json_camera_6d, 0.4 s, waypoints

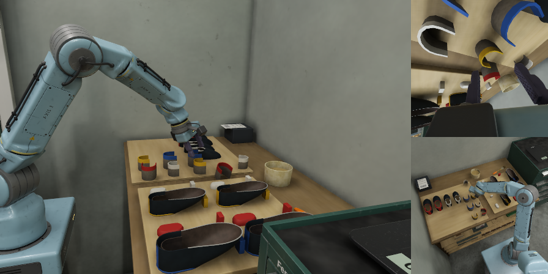R -46 54 970, 34 88 34, 46 -47 75, 57. Camera 416, 3 -96 -28
{"arm": {"position": [-0.046, 0.054, 0.970], "rotation": [-0.818, 0.100, 0.567, 0.463, -0.470, 0.751], "gripper": 0.057}}

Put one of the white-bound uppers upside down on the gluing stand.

{"arm": {"position": [-0.043, 0.033, 1.085], "rotation": [-0.884, 0.467, 0.014, -0.160, -0.330, 0.930], "gripper": 0.057}}
